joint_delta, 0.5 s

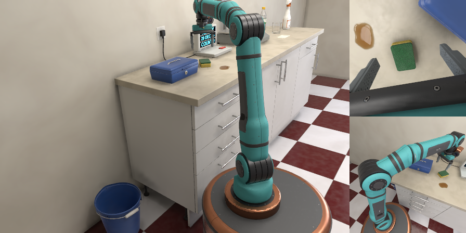R joints 81 8 80 0 91 8, 174 -673 1051, 1 0 -100, 100 2 1, 110. Camera 459 1013 1421, -5 -90 -44, -99 8 -6

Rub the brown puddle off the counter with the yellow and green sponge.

R508501502495493519500
